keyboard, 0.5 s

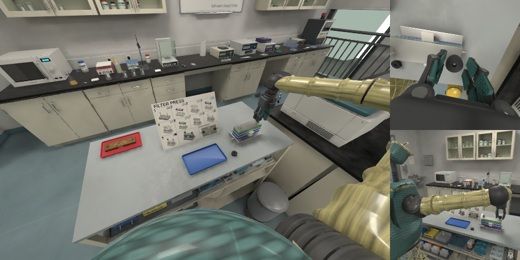R 426 536 673, 0 100 -1, 96 0 27, 46. Base. Head -14 44. Camera 687, 0 70 72, 100 1 0

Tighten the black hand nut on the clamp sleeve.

> a4 r1 s1
